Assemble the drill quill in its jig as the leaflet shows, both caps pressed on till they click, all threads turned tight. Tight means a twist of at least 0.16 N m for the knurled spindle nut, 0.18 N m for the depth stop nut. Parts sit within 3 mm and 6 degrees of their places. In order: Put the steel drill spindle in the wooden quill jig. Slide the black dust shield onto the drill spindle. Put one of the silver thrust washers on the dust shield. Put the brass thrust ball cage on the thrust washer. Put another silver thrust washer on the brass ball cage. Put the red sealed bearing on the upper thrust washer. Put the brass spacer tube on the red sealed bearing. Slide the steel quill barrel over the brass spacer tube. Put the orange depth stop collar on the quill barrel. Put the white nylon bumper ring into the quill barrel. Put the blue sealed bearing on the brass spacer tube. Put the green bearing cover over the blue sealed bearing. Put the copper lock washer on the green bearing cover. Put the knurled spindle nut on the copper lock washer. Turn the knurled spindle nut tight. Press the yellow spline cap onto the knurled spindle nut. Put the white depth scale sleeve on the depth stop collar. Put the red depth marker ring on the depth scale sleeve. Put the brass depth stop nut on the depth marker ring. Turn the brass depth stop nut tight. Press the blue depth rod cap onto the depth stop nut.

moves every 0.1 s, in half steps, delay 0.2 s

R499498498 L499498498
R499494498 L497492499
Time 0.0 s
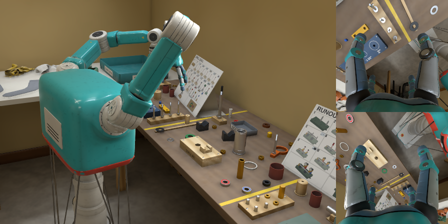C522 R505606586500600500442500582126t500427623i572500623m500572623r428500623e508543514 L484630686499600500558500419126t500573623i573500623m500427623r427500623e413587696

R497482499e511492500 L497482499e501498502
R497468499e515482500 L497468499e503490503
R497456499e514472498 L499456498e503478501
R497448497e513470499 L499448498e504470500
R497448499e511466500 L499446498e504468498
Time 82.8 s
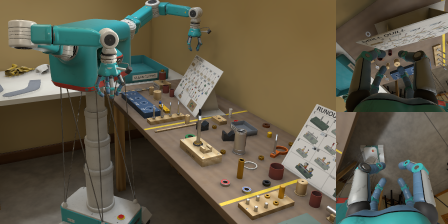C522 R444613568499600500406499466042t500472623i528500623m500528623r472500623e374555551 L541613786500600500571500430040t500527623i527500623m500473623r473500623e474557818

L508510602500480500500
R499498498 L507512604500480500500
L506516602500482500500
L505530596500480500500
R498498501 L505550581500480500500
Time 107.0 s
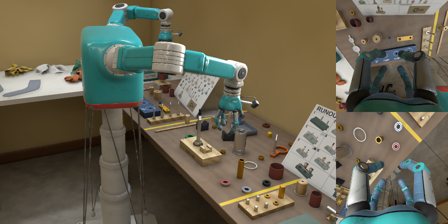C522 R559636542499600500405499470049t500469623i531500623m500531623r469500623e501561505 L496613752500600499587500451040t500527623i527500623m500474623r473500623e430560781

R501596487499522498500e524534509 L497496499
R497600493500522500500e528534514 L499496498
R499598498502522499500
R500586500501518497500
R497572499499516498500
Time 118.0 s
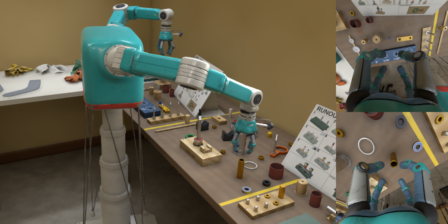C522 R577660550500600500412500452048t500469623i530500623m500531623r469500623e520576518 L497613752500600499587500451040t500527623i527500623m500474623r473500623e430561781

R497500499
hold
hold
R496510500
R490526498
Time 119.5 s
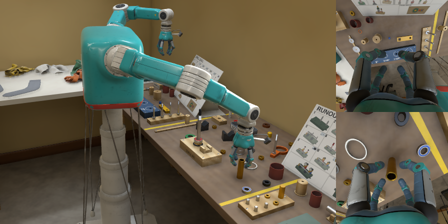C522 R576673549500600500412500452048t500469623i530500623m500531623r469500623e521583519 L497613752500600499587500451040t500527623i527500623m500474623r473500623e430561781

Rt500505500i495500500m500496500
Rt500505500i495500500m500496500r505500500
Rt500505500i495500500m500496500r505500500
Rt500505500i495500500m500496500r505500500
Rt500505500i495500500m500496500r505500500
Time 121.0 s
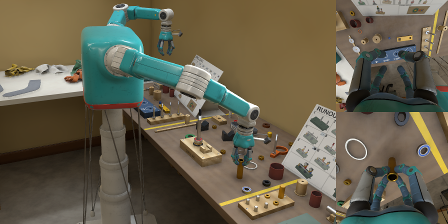C522 R576673549500600500412500452018t500485623i516500623m500517623r484500623e521583519 L497613752500600499587500451040t500527623i527500623m500474623r473500623e430561781

Rt500517490m500477487r524500485
R498492501
R500476500
R499454498e498470495
R499426498
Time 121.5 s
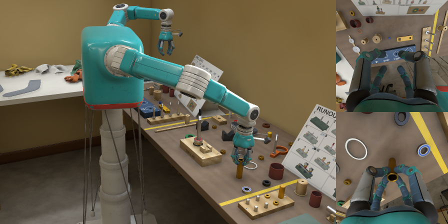C522 R576673549500600500412500452017t500486623i515500622m500517622r485500622e521583519 L497613752500600499587500451040t500527623i527500623m500474623r473500623e430561781

R497404499
R495390504
R489388509
R476396530500498500500
R461410550498496501500
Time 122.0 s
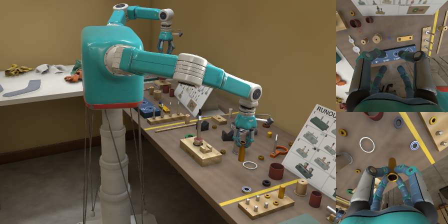C522 R575651550501600500412501452017t500486623i515500622m500517622r485500622e517572516 L497613752500600499587500451040t500527623i527500623m500474623r473500623e430561781

R449424564
R443434573501496502500
R442438576501496502500
R440440577500496500500
R440442577500496500500e511472519
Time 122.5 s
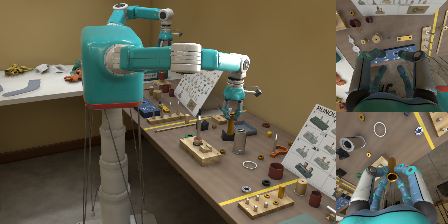C522 R563630565500600500414500449017t500486622i515500622m500517622r485500622e514563514 L497613752500600499587500451040t500527623i527500623m500474623r473500623e430561781

R438444578501496502500e517472528
R437450580501496502500e521476532
R437462580e526480539
R443478573500498500500
R451492563500496500500
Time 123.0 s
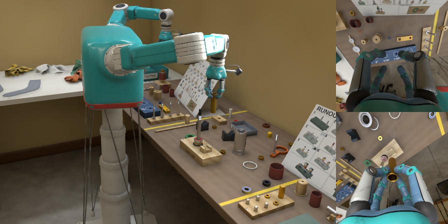C522 R547616586500600500415500447017t500486622i515500622m500517622r485500622e517556520 L497613752500600499587500451040t500527623i527500623m500474623r473500623e430561781

R462502547
R474506531
R488506516
hold
R497500499i476499485m500477486r524499485
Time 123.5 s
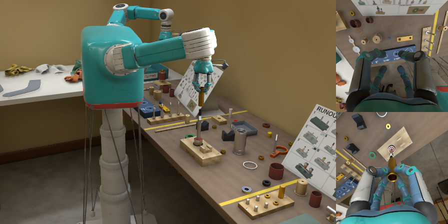C522 R538616600501600500416500445017t500486623i515500622m500517622r485500622e524554529 L497613752500600499587500451040t500527623i527500623m500474623r473500623e430560781

R499498498
hold
Ri476499485r524499485
Ri476499485r524499485
Ri476499485r524499485
Ri476499485r524499485
Ri476499485r524499485
R498500501i476499485r524499485
R498510501i476499485r524499485
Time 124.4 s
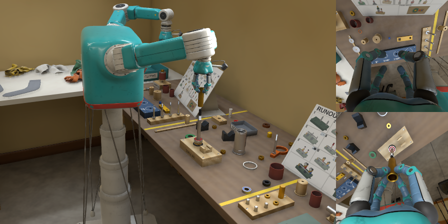C522 R538617600500600500416500445017t500486623i515500622m500517622r485500622e524555530 L497613752500600499587500451040t500527623i527500623m500474623r473500623e430560781

R499522503499500503500i476499485r524499485
R498528501i476498485r524498485
R498530501i476498485r524498485
R497530499i476498485r524498485
R498530501i476498486r524498486
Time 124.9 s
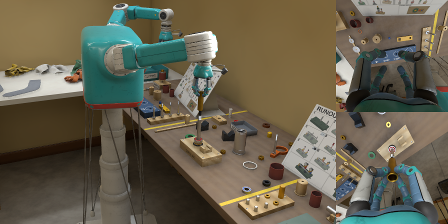C522 R538622600499600500416499445017t500486623i515500622m500517622r485500622e525557531 L497613752500600499587500451040t500527623i527500623m500474623r473500623e430560781

R498530501i476498486r524498486
R499530498i476498486r524498486
R499530498i476498485r524498485
R497532499i476498485r524498485
R498536501i476498485r524498485e507514506
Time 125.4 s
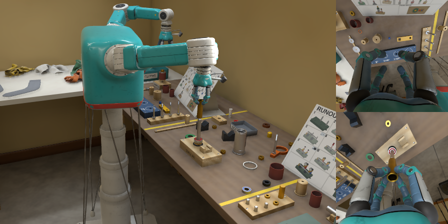C522 R538631600499600499416499445017t500486623i515500623m500517622r485500623e527561531 L497613752500600499587500451040t500527623i527500623m500474623r473500623e430560781

R498544501i476498485r524498485e508520509
R498548501i476498485r524498485e509526505
R497552499i476498485r524498485e508530509
R497554499i476498485r524498485
R498552501i476498485r524498485
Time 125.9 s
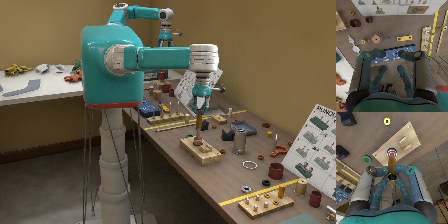C522 R538643600499600499417499445017t500486623i515500623m500517622r485500622e529567533 L497613752500600499587500451040t500527623i527500623m500474623r473500623e430560781

R498542501i476498485r524498485
R497532499i476498485r524498485
R498522501i476498485r524498485
R496514502i476498485r524498485
Ri476498485r524498485
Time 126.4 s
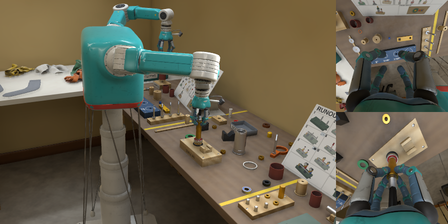C522 R538655600499600499416499445017t500486623i515500623m500517622r485500622e531574535 L497613752500600499587500451040t500527623i527500623m500474623r473500623e430561781

R497502499i476498485r524498486
Ri476498485r524498485
Ri476498485r524498485
Rt500513493i481498490m500482490r518498490
Rt500505498i493499497m500493497r507499497
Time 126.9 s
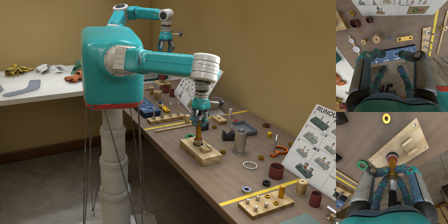C522 R538657600500600499417499445017t500486622i515500622m500517622r485500622e531575535 L497613752500600499587500451040t500527623i527500623m500474623r473500623e430561781

R497500499t500499500i501500500m500501500r499500500
R497498499t500498500i502500500m500502500r498500500
R498494501t500497500i503500500m500503500r497500500
R498476501t500496500i503500500m500504500r496500500
R497454499t500487500i512500500m500512500r488500500
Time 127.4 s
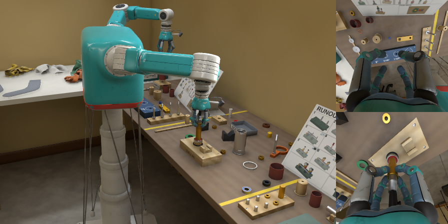C522 R538657600499600499417499445022t500484623i518500623m500519622r483500623e531575535 L497613752500600499587500451040t500527623i527500623m500474623r473500623e430561781

R499426498t500482500i517500500m500517501r483500501
R504408498500502500500m500513501e488446492
R521402502500510500500r491500500
R543414503500522500500
R572452505500530500500t500499500
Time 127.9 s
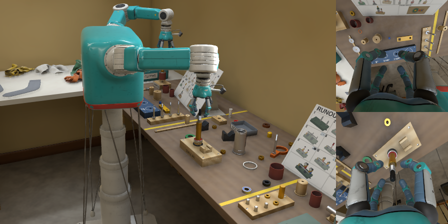C522 R538640600500600500416499446056t500466623i534500623m500535623r467500623e529567533 L497612752500600499587500451040t500527623i527500623m500474623r473500623e430561781

R595494506500536500500r499500500
R600528509500538500500
R595548508500538500500
R590560506500538500500
R586564506499538498500
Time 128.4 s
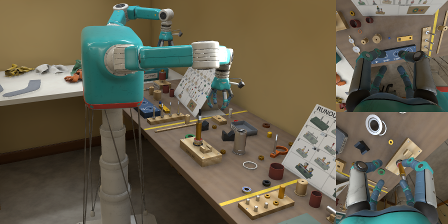C522 R560635602499600500403499474058t500464623i536500623m500536623r464500623e531565537 L497613752500600499587500451040t500527623i527500623m500474623r473500623e430560781

R577562506499536498500
R566556506501532497500
R551544506501524497500
R536532502499518498500
R522518501499512498500
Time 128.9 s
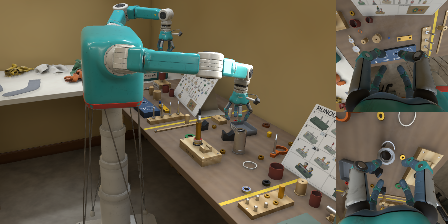C522 R581652604499600500400499506058t500464623i536500623m500536623r464500623e537577550 L497613752500600499587500451040t500527623i527500623m500474623r473500623e430560781

R512508501
hold
R500498500
hold
hold
hold
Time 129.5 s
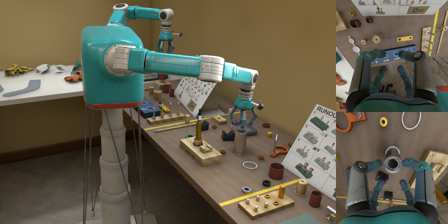C522 R586656604500600500401500513058t500464623i536500623m500536623r464500623e538581555 L497613752500600499587500451040t500527623i527500623m500474623r473500623e430560781

hold
hold
R497494499
hold
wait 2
R498510496
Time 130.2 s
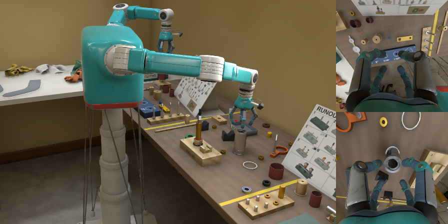C522 R586655604500600500401500513058t500464623i536500623m500536623r464500623e538581554 L497613752500600499587500451040t500527623i527500623m500474623r473500623e430560781

R499524492
R499536492502502499500
R498540496e500516504
R497534499500500500500
R500522500
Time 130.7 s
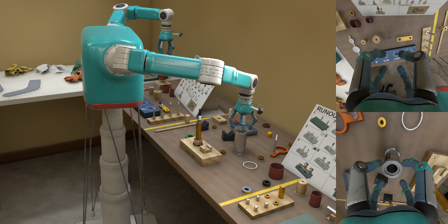C522 R586662603500600500401500514058t500464623i536500623m500536623r464500623e538584554 L497613752500600499587500451040t500527623i527500623m500474623r473500623e430560781

R497512499
hold
hold
hold
Rt500504500i496500500m500495500r504500500
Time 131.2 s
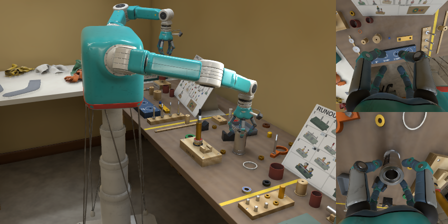C522 R586666603500600500401500513058t500464623i536500623m500536623r464500623e538586556 L497613752500600499587500451040t500527623i527500623m500474623r473500623e430561781

Rt500505500i495500500r505500500
Rt500505500i495500500m500494500r505500500
Rt500505500i495500500m500494500r505500500
Rt500502500i495500500m500494500r501500500
Rt500499500i495500500m500499500
Rt500505498i494500498m500492497r507500498
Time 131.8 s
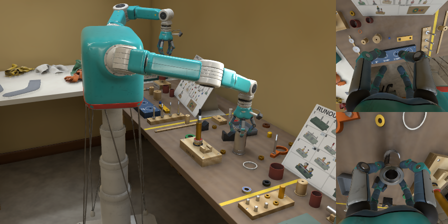C522 R586666603500600500401500513048t500469623i531500623m500530624r468500623e538586556 L497613752500600499587500451040t500527623i527500623m500474623r473500623e430561781

Rt500517494i480500492m500477490r523500491
Rt500526489i468500483m500465481r535500482
R500496500t500528486i464500479m500462477r538500478
Rr537500479
hold
Rt500526487
hold
R500492500
R500474500
R500450500
R500416500
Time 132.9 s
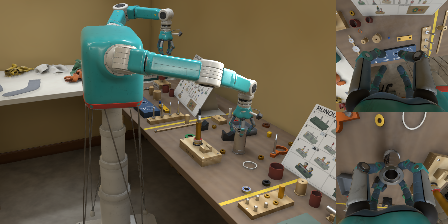C522 R586666603500600500401500513044t500471623i528500623m500528623r470500623e538586556 L497613752500600499587500451040t500527623i527500623m500474623r473500623e430561781

R496386502
R496382500500494500500
R494400501500486500500
R493432499500476500500
R494454501502466499500
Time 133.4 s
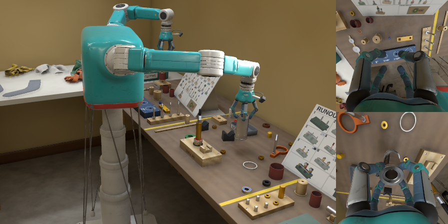C522 R586645602500600500401500510044t500471623i528500623m500528623r470500623e538575552 L497613752500600499587500451040t500527623i527500623m500474623r473500623e430560781

R491468500500462500500
R489468500500462500500
R488470499500462500500
R488470499501462497500
R487470499501462497500
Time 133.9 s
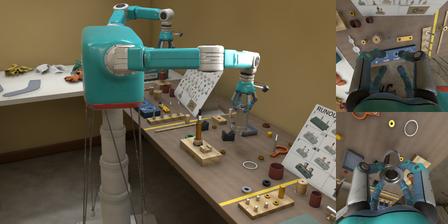C522 R584636603499600500402500479044t500471623i528500623m500528623r470500623e537571550 L497613752500600499587500451040t500527623i527500623m500474623r473500623e430561781

R485470500500462500500
R485470500500462500500
R485472500500460500500
R484472498500460500500
R481474497500462500500
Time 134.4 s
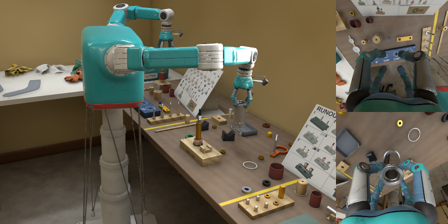C522 R581632602500600500416500446044t500471623i528500623m500528623r470500623e536568548 L497613752500600499587500451040t500527623i527500623m500474623r473500623e430561781

R482472499502462499500
R480474500502462499500
R480474500500462500500
R481474497499462498500
R482474499501462497500m499463478
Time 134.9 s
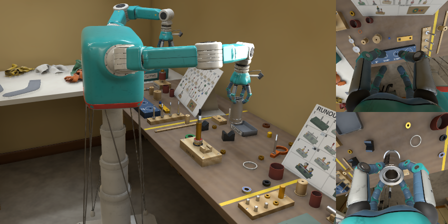C522 R577627602500600501441500419044t500471623i528500623m500528623r470500623e534567545 L497613752500600499587500451040t500527623i527500623m500474623r473500623e430561781

R480474500500462500500
R480474500500462500500
R481474497500462500500m499463478e494488492
R481474497500462500500m499463478e494488492
R480474500500462500500m499463478e494490492
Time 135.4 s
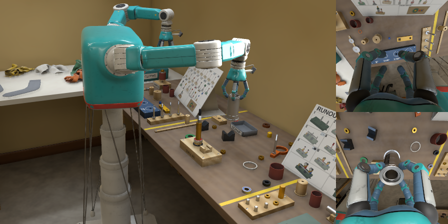C522 R573623602500600500473500404044t500471623i528500623m500528623r470500623e533565542 L497613752500600499587500451040t500527623i527500623m500474623r473500623e430561781

R480474500502462499500m499463478e493488490
R480474500502462499500m499463478
R482474499500462500500m499463478
R480476500500462500500m499463478
R481476497500462500500m498463478
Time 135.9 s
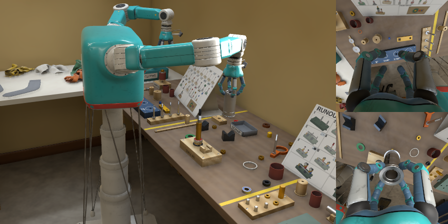C522 R569619602500600501509501400044t500471623i528500623m500528623r470500623e532563540 L497613752500600499587500451040t500527623i527500623m500474623r473500623e430560781

R479476498500462500500m498463478
R479474498499462498500m498463478
R480474500501460497500m498463478
R480476500500462500500m498463478
R479478498500462500500m498463478
